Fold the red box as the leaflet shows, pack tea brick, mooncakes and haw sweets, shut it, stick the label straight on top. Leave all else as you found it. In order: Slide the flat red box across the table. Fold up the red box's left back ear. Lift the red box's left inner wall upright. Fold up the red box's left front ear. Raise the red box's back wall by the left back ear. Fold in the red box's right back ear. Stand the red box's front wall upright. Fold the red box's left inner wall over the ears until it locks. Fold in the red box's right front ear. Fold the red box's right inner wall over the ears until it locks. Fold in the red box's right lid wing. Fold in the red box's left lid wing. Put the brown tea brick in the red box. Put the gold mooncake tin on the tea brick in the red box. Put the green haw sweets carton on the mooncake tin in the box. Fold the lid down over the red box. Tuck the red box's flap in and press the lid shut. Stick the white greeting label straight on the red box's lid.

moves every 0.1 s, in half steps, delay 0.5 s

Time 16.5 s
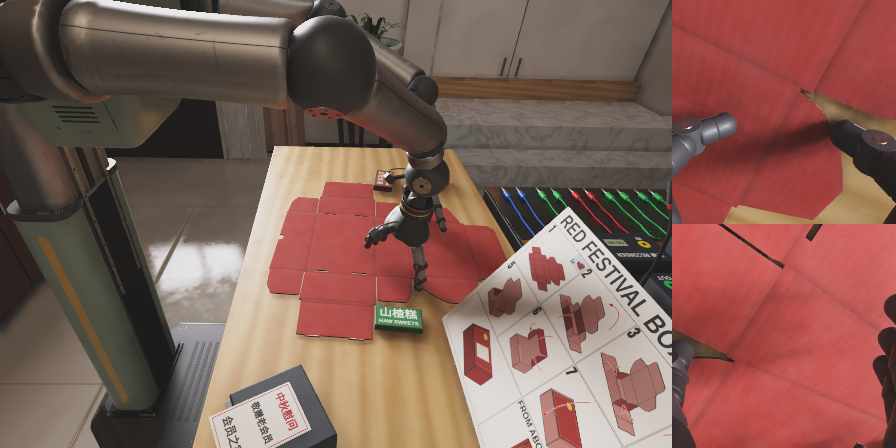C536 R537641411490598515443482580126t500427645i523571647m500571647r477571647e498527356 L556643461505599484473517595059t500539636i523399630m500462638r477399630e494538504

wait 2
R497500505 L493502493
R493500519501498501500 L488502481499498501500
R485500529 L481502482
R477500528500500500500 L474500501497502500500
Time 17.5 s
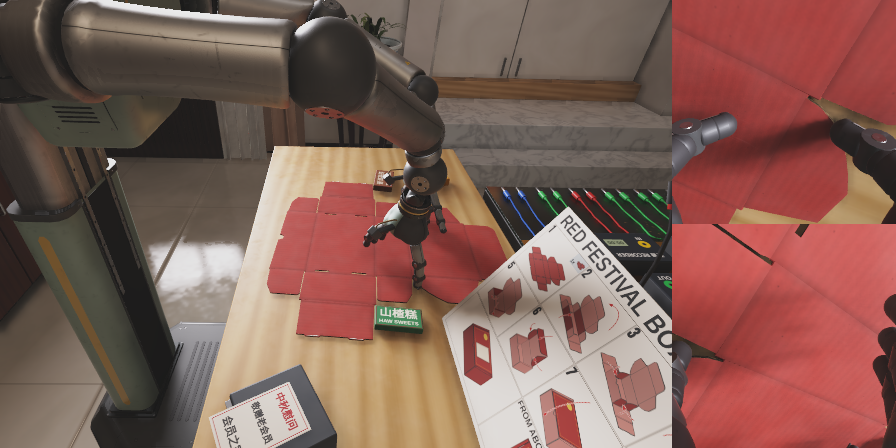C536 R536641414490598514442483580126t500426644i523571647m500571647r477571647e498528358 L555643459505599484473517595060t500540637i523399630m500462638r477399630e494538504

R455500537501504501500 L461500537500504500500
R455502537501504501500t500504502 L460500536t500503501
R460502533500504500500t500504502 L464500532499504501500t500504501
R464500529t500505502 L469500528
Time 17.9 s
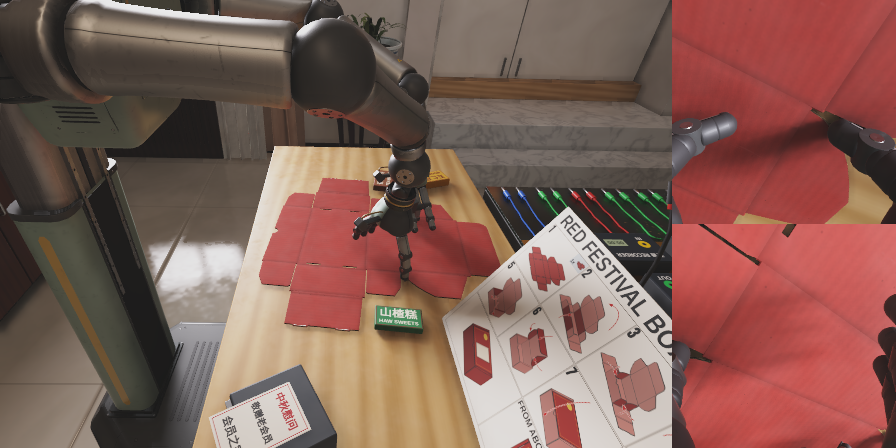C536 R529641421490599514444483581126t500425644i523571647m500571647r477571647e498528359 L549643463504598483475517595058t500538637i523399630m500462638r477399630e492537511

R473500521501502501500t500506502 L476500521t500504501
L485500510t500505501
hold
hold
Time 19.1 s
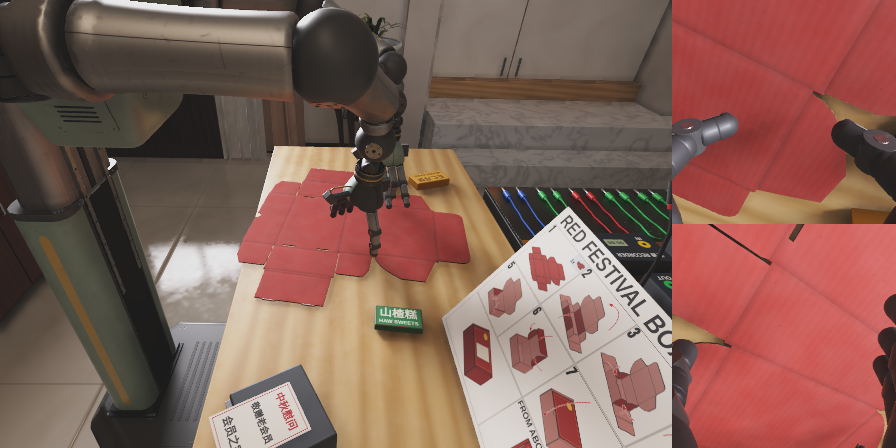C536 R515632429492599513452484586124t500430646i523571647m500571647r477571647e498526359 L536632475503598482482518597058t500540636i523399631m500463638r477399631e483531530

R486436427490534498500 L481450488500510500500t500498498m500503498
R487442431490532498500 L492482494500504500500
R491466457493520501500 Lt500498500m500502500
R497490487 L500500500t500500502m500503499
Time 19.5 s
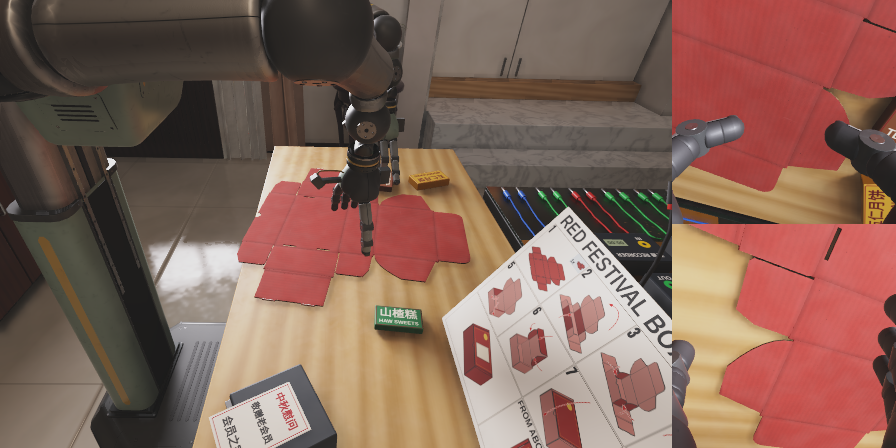C536 R513618413497600508475491596126t500428645i523571647m500571647r477571647e496516345 L530614470501598482493518598049t500535632i523400632m500467633r477401632e481520533

R500498500 Lt500496500i500500499m500510497r500500499
Lt500498500i500496497m500500501r500496497
L497498500m500498501
Li500497498r500497498
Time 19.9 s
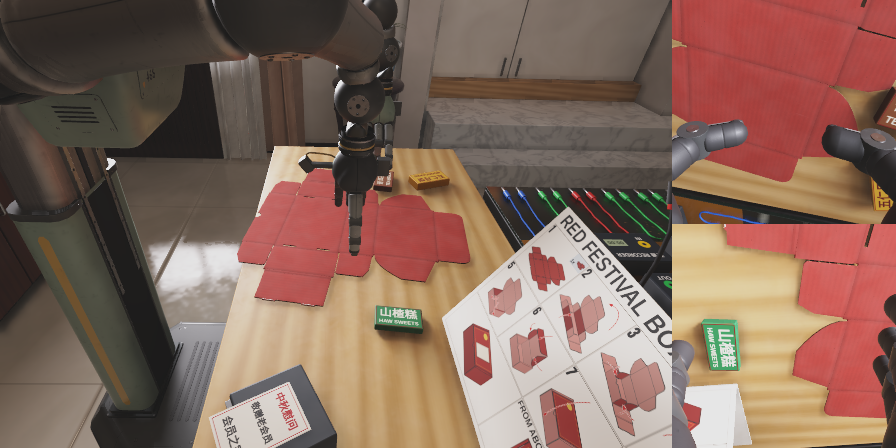C536 R510605398500600502499498600126t500427645i523571647m500571647r477571647e490507332 L526605468500598483500517598044t500533629i523400632m500470630r477400632e480515534

Li500497497r500497497 B499504499
B495513495
B490525489
R495496507499500499500 B486537483
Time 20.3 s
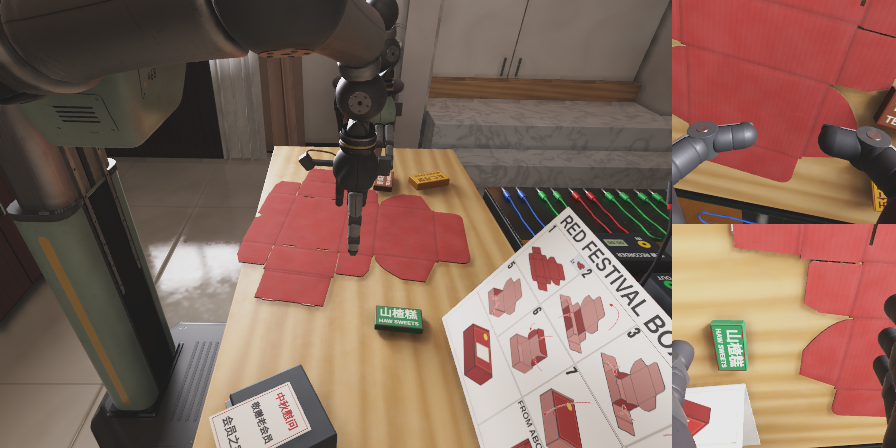C536 R510605397499600501500499600126t500427645i523571647m500571647r477571647e490506331 L527605469500598483500517598037t500530629i523401632m500475630r477401632e480515534

B482547480
B479555477
B478557475
R499500501 B479554476
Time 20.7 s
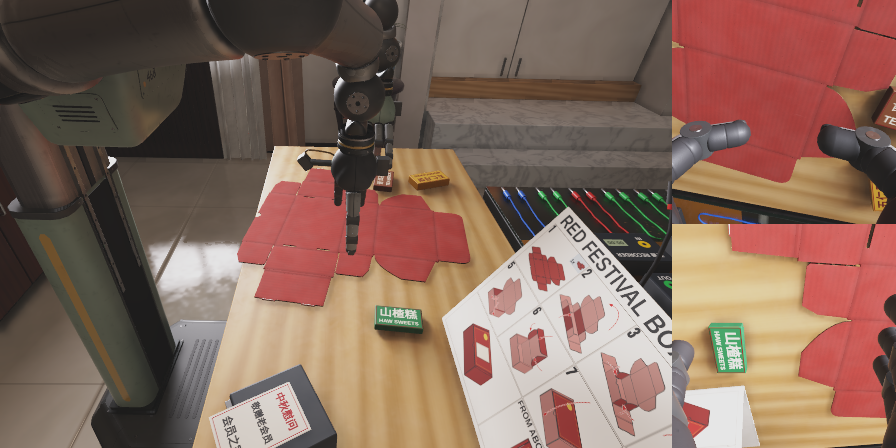C536 R509605399499600502501498600126t500427645i523571647m500571647r477571647e488506333 L526605470499599483501517599040t500530629i523398629m500472630r477398629e479515536

R500502494 B480551477
B483544480
B488533485
B493519492
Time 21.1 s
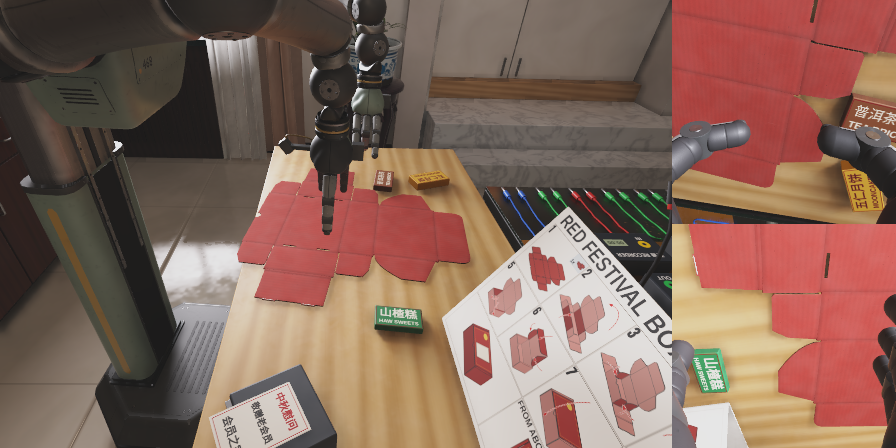C536 R498605414499600501507499600126t500427645i523571647m500571647r477571647e475506347 L520605483499598483507517598040t500530629i523397629m500472630r477397629e478515550

B497507497
hold
hold
hold
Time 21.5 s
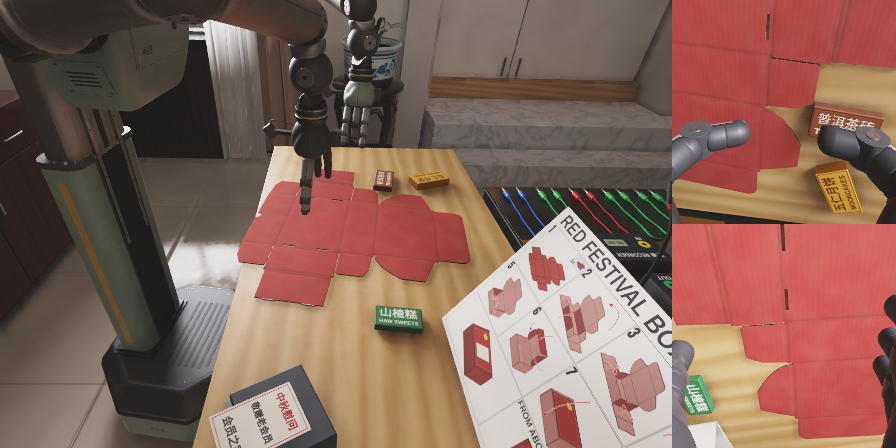C536 R489605428500600501514499599126t500427645i523571647m500571647r477571647e461507364 L516605496498598483514518597040t500530629i523397629m500472630r477397629e478515566

hold
hold
hold
hold
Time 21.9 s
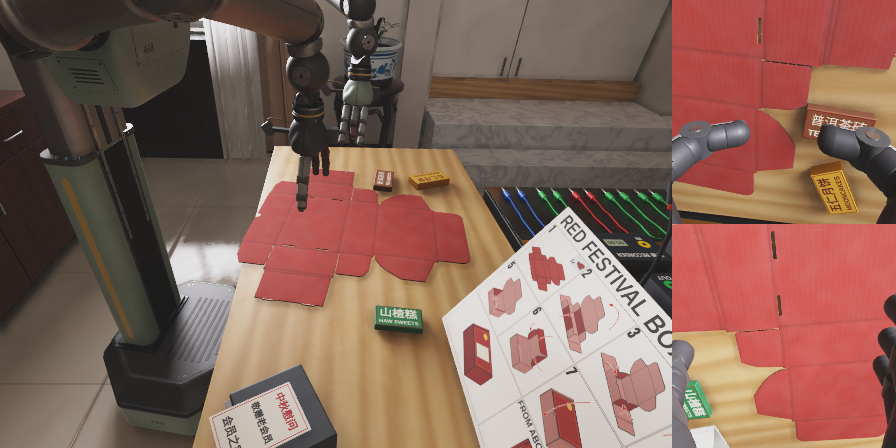C536 R489605429499600501515499599126t500427645i523571647m500571647r477571647e458507368 L515605497497599483514517597040t500530629i523397629m500472630r477397629e479515569

hold
hold
R499538501 L509540498
R497578503 L517584495
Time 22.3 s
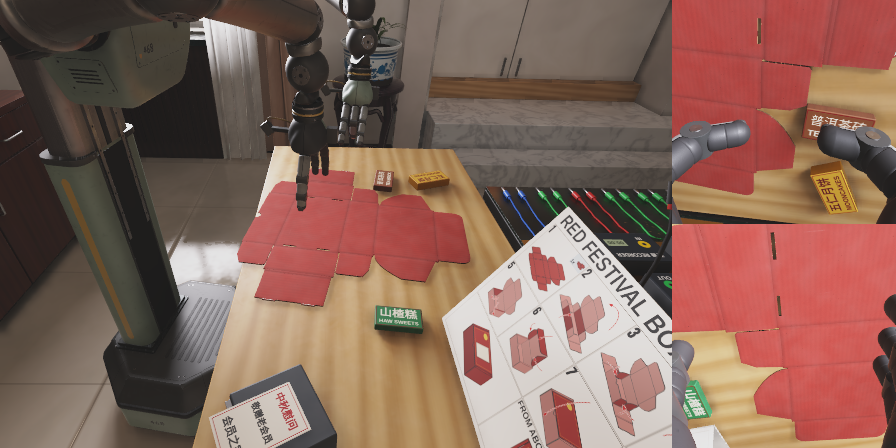C536 R488605430500600501514499599126t500427645i523571647m500571647r477571647e458506368 L515605498497598483514517597040t500530629i523397629m500472630r477397629e479515570

R497596503 L523604496
R500594503499500499500e519554521 L523600496
R497594503e517556525 L522598494
R496586504499502499500e513556521 L517592495e514546461
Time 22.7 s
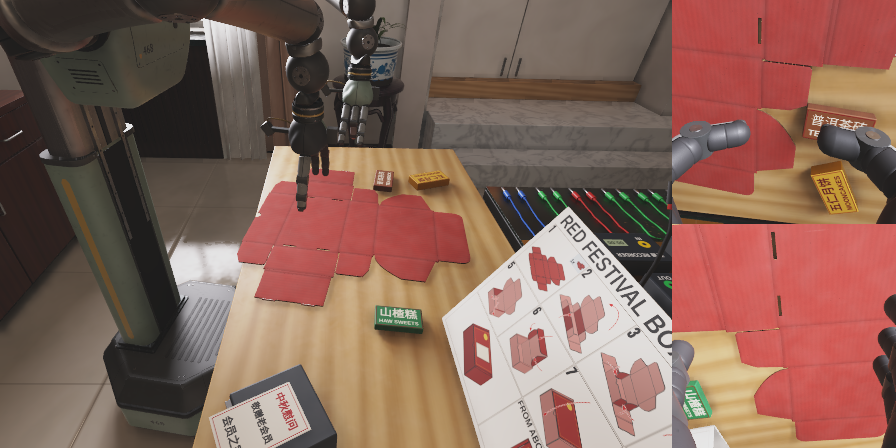C536 R488606430500600501514499599126t500427645i523571647m500571646r477571646e458506368 L516606498498598483514517597040t500530629i523397629m500472630r477397629e479515570

R497570503e509546516 L510574496e511538467
R499550499 L506552495
R497538500 L500540494
R497528500 L497530497
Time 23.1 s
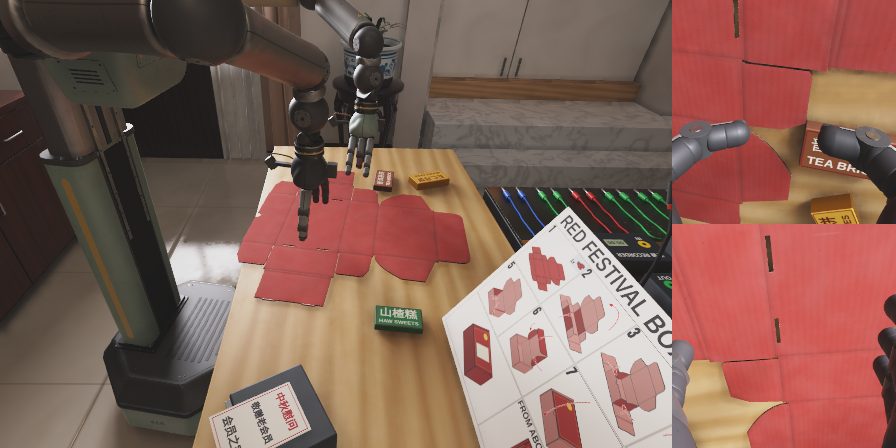C536 R489627431499600500515500599126t500427645i523571647m500571646r477571646e462518371 L521628497497598483514517597040t500530629i523397629m500472630r477397629e482526564

R497514500 L496516498
hold
R499506499 Lt500501502
Lt500502502
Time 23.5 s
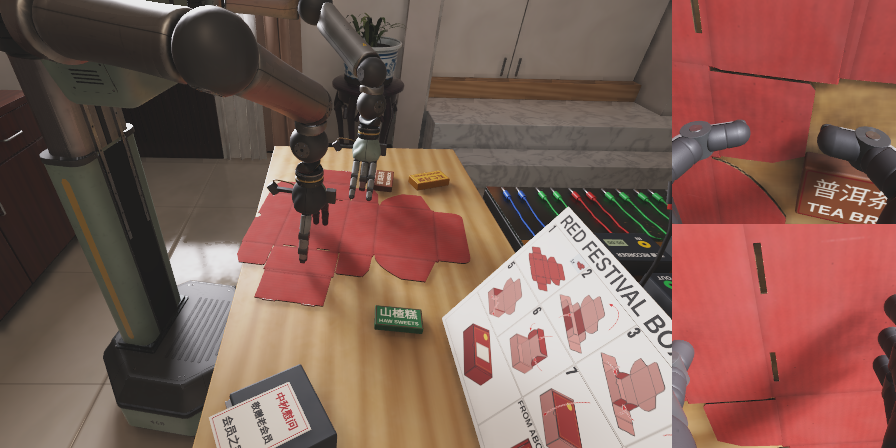C536 R488641431499600500515500599126t500427645i523571646m500571646r477571646e464528374 L524644496497598483514517597040t500530629i523397629m500472630r477397629e484535557

Lt500502503
R499512499
R499518499
R499524499 Lt500502503
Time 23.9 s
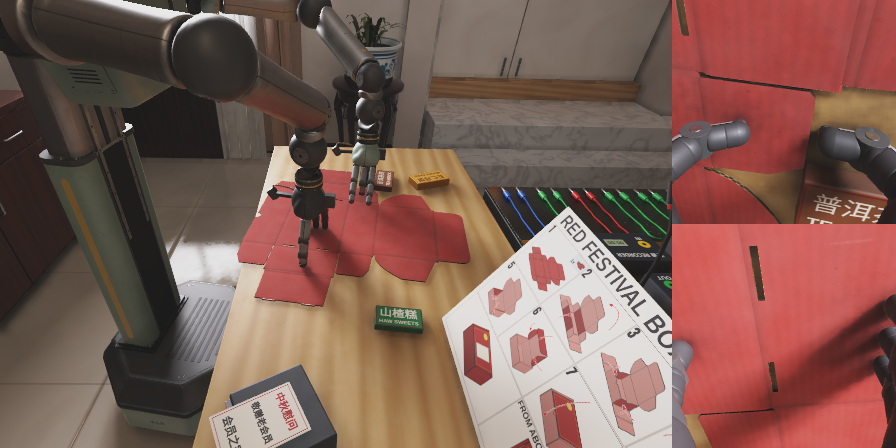C536 R488643431500600500515500599126t500427645i523571646m500571646r477571646e464530375 L524646496498599484514517598040t500529627i523397629m500472630r477397629e484537556

R499530499
R497532497t500502501 Lt500503503
Rr500501500
R497534497 Lt500503503
Rt500504501i500502500m500502500
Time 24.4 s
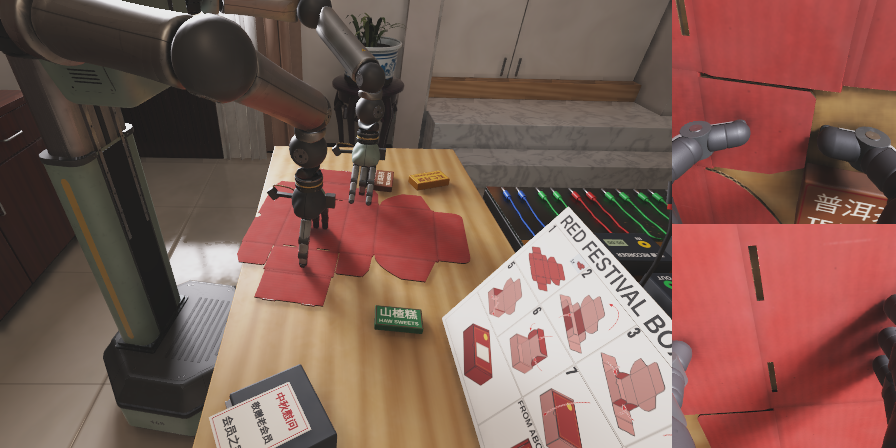C536 R488644431500600500515500599126t500426645i523571646m500571646r477571646e464530375 L524646495498599484514516598040t500530628i523397629m500472630r477397629e484537556

Rt500504502
Lt500503503
R497536497t500505502
Rt500505502i500502500m500502500
Rt500506503r500502500 L497508497t500503503
R497534497 L495506491
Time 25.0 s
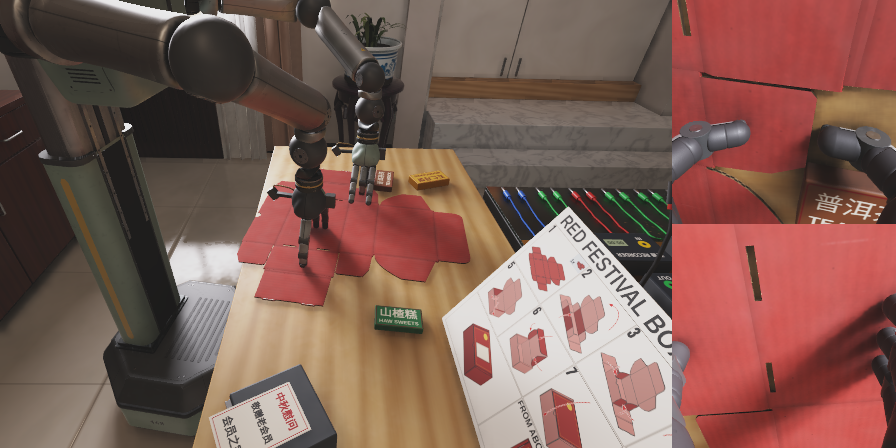C536 R488644432500600501515499599126t500425644i523571647m500571647r477571647e464531375 L524646495498599484515516598040t500530628i523397629m500472630r477397629e484537555

Rt500506503 L492502485t500503503
L490502480t500502503
Rt500507502i500502499m500502499 L491502478t500501503
R497534497 L495496486t500499502
L495488488
Rm500502500 L496478490t500495499
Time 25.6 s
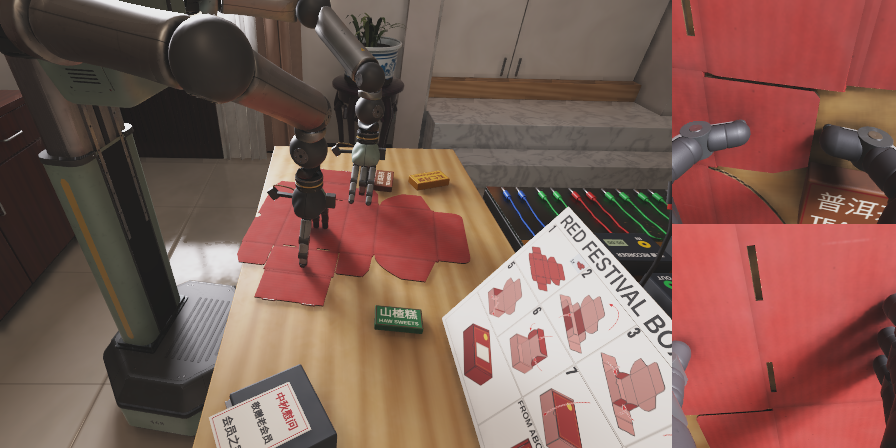C536 R488644431500600501515499599126t500425645i523571647m500571647r477572647e464531375 L523645495498599484514516598042t500532629i523397629m500472630r477397629e484537555

Rt500508503i500502500m500502500 L498468486t500493498
Rr500500499 L497460479t500491497
L496456469t500490496
Rt500509504 L494454454t500488495
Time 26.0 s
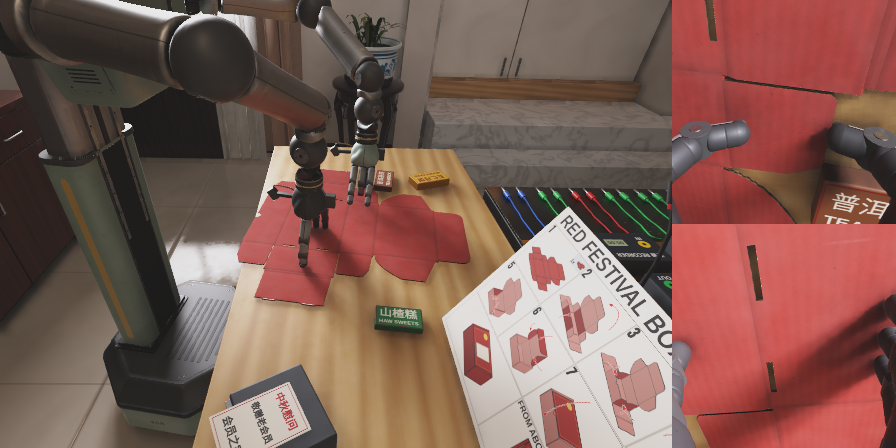C536 R488644431500600500515500599126t500425644i523571647m500571647r477572647e464531375 L522644492498599484514516598046t500536632i523397629m500472630r477397629e485537554

L491456436497502500500t500487495
L488466414t500487495e516482449
Ri500501499 L486484403t500488497
Rt500510503r500500501 L487518410491500502500t500493500
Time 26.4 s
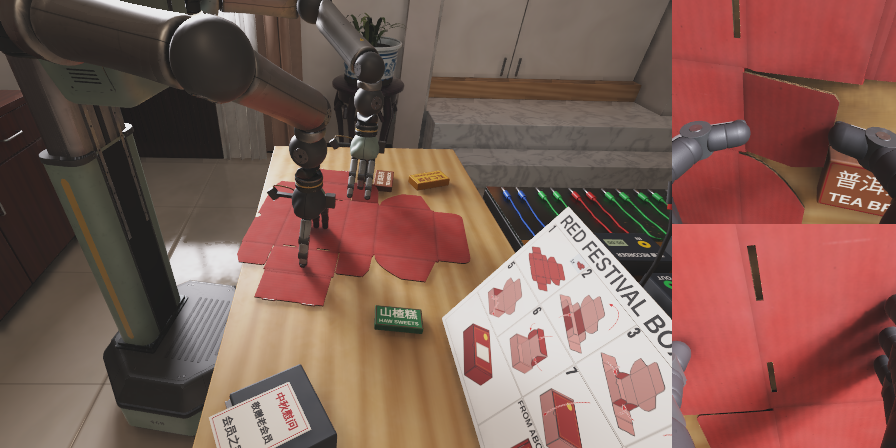C536 R488644431500600500515500599126t500425644i523572647m500572647r477572646e464531375 L522638491498599484514516598048t500537633i523397629m500472630r477397629e485534555

L489542424484500503500t500497501
Rr500499501 L492560448477500504500t500501502
Rm500499500r500498501 L495560470476500503500t500503502
Ri500499501 L501508507493500501500t500505502
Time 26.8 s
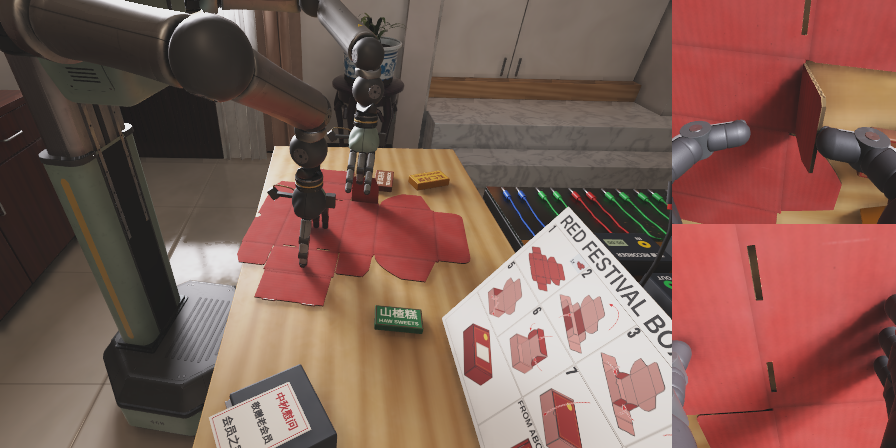C536 R488644431500600500515500599126t500426645i523572647m500572647r477572646e464531375 L520628478498599483515517597037t500527626i523397629m500472630r477397629e487529549

Rr500497501 L503452540514500498500t500505502
Ri500499501m500499500 L496432562519500497500t500506502
Rt500510503i500499501m500499500 L485444577516500497500e496446549
Rr500497501 L481466587510500499500
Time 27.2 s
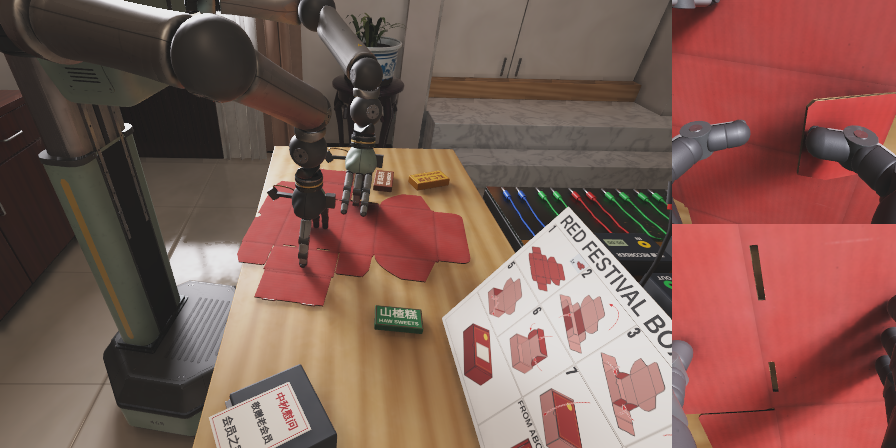C536 R488644431500600499515500599126t500427645i523573646m500573646r477573646e464530376 L518638463496596472514528595033t500523627i523397629m500472630r477397629e488537541

Ri500498501m500498501 L476488585506500500500
Rt500511504 L473508588504500502500t500501500
L472522589
Ri500498501r500497501 L473528590
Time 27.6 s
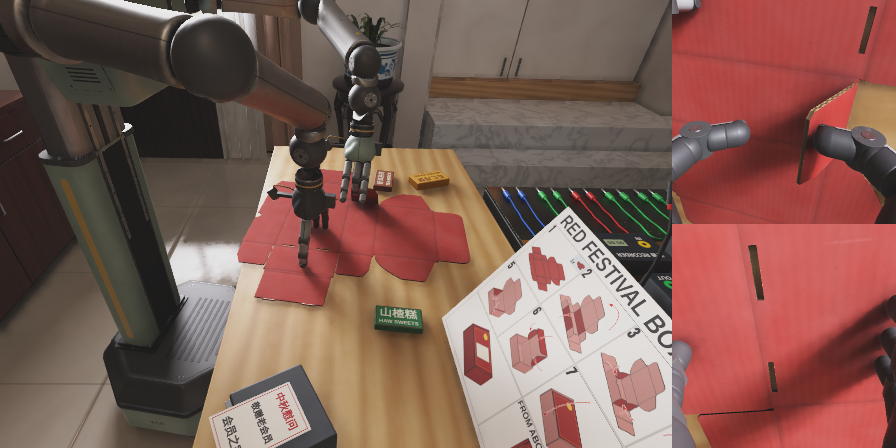C536 R488644431500600500515500599126t500426645i523573646m500573646r477573646e464530375 L517630473497598479515522597038t500528629i523397629m500472630r477397629e487533546

L472528589
Rt500512504r500496502 L471530587e459504566
Ri500498501 L471534587
Rt500513504m500498501 L471542582
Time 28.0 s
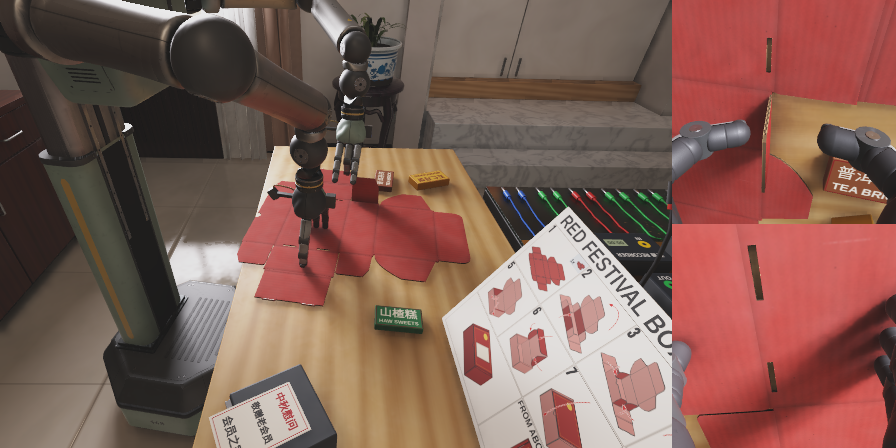C536 R488644431500600500515500599126t500426644i523572646m500572646r477572646e464531375 L511628492498598483515517597040t500530629i523397629m500472630r477397629e483528562

L472552571
L483546539
L495536510
Rt500514504 L499520487
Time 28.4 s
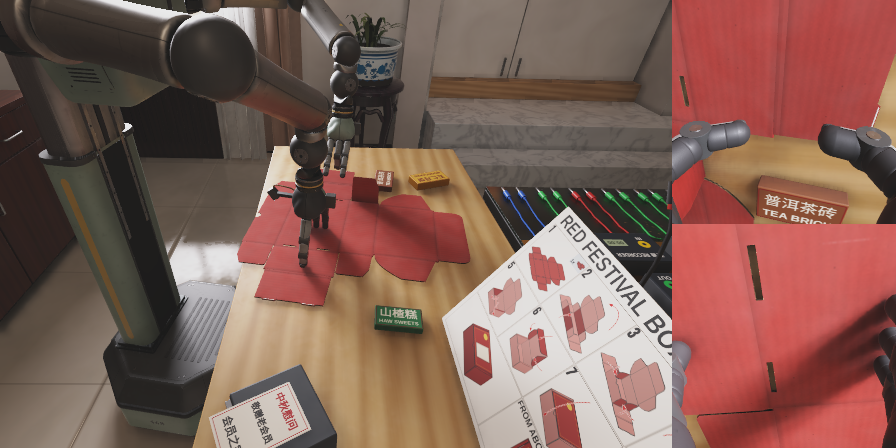C536 R488644431500600500515500599126t500426644i523572646m500572646r477572646e464531375 L505635512498598483515517597041t500530629i523397629m500472630r477397629e474530578

Ri500497501m500498501r500496501 L500506479
L497502476
L497500479
Rt500515505 L497492484
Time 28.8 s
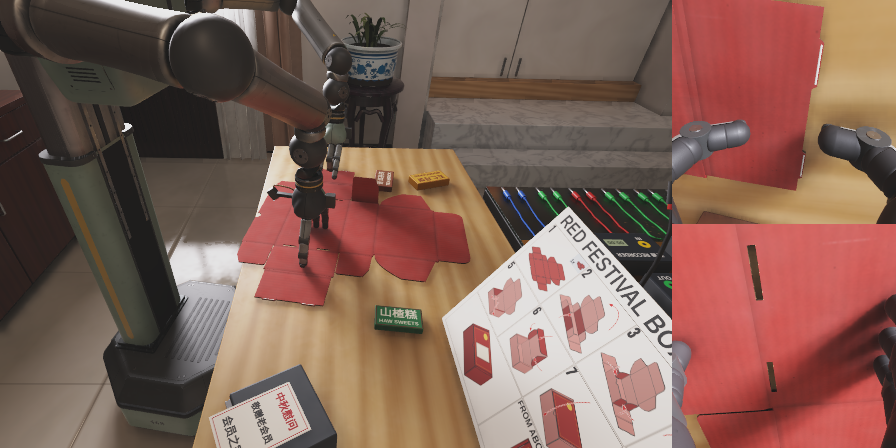C536 R488644431500600500515500599126t500425644i523572647m500572646r477572647e464531375 L500644524498598482515518597041t500530629i523397629m500472630r477397629e466534587

L498484489t500497500
L498476489t500495499
Rt500516505 L499474487e503482500
L501482489t500493498
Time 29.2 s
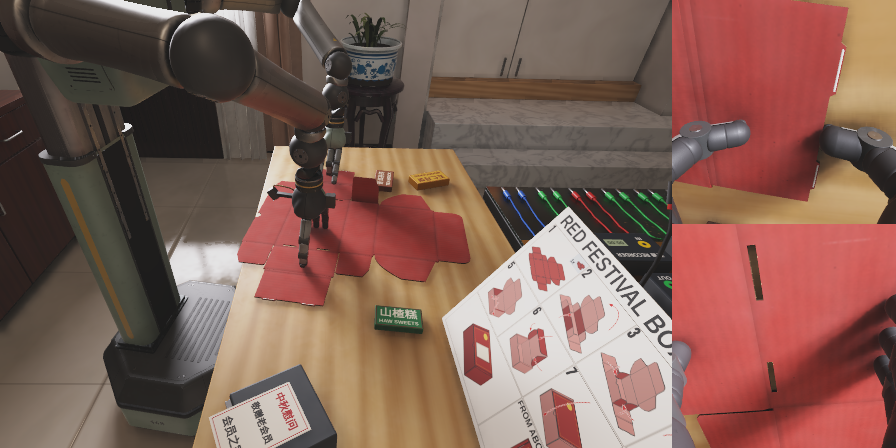C536 R488644431500600500515500599126t500426644i523572646m500572646r477572646e464531375 L500646521498599483514517598042t500532629i523397629m500472630r477397629e468535585

L501492489
Rt500517505 Lt500491497
Rr500495502
Lt500490496
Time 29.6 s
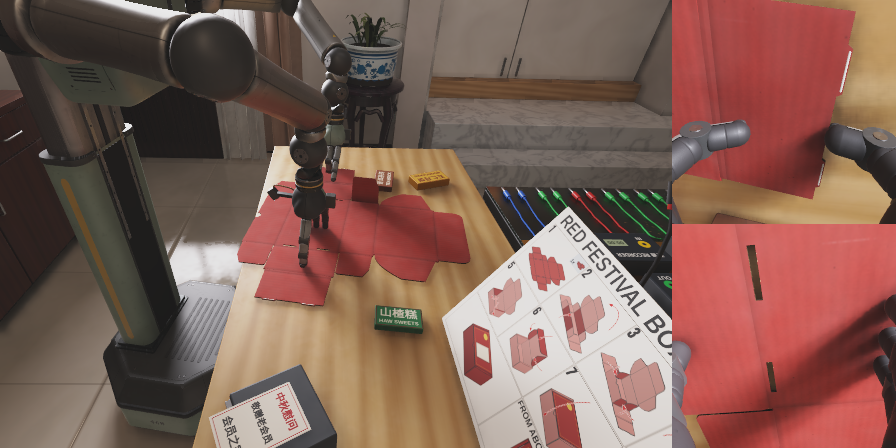C536 R488644431500600500515500599126t500425644i523572646m500572646r477572646e464531375 L500642520498599483514517598045t500535630i523397629m500472630r477397629e468534586

Rt500518505m500498502 L501496489t500490496
Ri500496502 L500482482t500489496
L499468474t500489497
Rt500518505m500497501 L497460463t500489497
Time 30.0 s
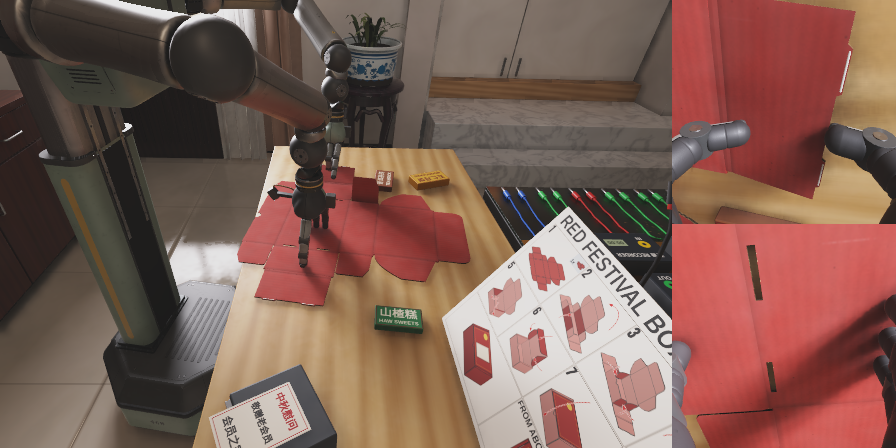C536 R488644431500600500515500599126t500425644i523572646m500572646r477572646e464531375 L500641520498599483514517598045t500534630i523397629m500472630r477397629e468532585

L494458451t500488497
L492458437
Rt500519505i500496501 L492466437
L500484484496502501500t500492501
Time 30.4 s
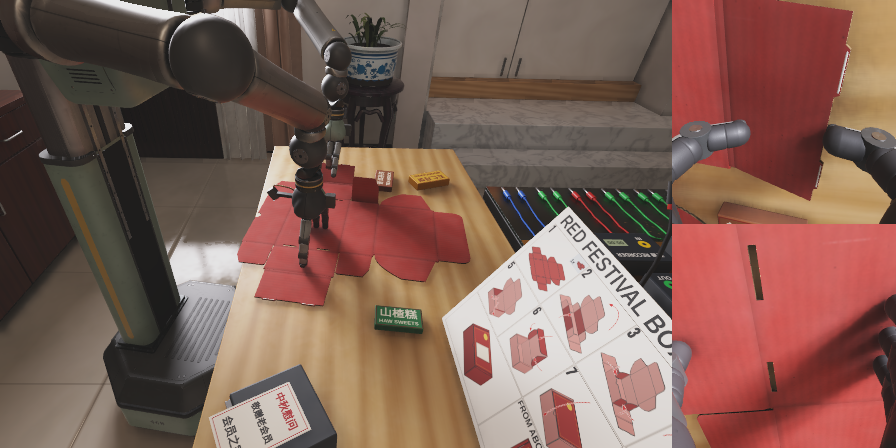C536 R488644431500600500515500599126t500426645i523572647m500572647r477571647e464531375 L500638520498599484514516598044t500533629i523397629m500472630r477397629e468531586

L507502542493500501500t500496502
Rm500496501 L510520566490500501500t500505502
Rt500518505 L509536559490500501500t500508502e467510538
L507546542491500502500t500508502
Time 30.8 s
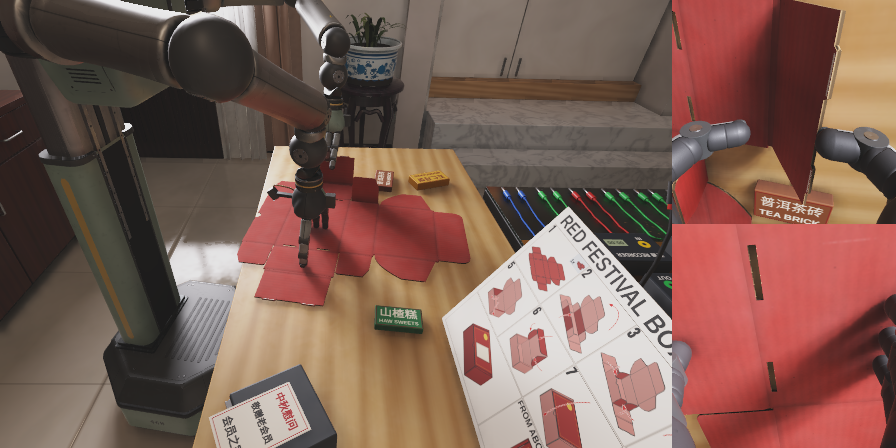C536 R488644431500600500515500599126t500426645i523572647m500572647r477571647e464531375 L498628511498599483514517598037t500526625i523397629m500472630r477397629e471528583

Ri500495502 L507552529494500502500
L502556514
Ri500494502m500495502r500494502 L499552499t500502500
L497532476503500497500
